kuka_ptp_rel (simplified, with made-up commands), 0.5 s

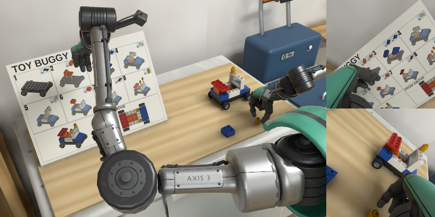R joints 87 44 -94 129 39 -82 89, 432 -56 41, 1 2 -100, 100 3 1, 13, tips 15 27 124, 15 67 126, 6 44 74, -10 40 66, -21 39 59. L joints 87 71 -49 93 76 -86 17, 541 407 284, 0 0 -100, -100 0 0, 96, tips 15 12 123, 21 -106 124, 4 -106 125, -13 -107 122, -28 -104 102. Torso joints 243. Base. Camera -209 610 759, 71 -36 -61, -47 -88 -3

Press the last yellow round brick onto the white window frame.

R: PTP_REL {A1 -0.60, A2 -0.02, A3 -0.39, A4 -0.25, A5 -0.86, A6 0.38, A7 0.17}
R: GRIP(6.8)
R: SET_thumb({thumb_x -0.1, thumb_y 4.4, thumb_z 1.0})
R: SET_index({index_x 0.2, index_y -5.6, index_z 0.1})
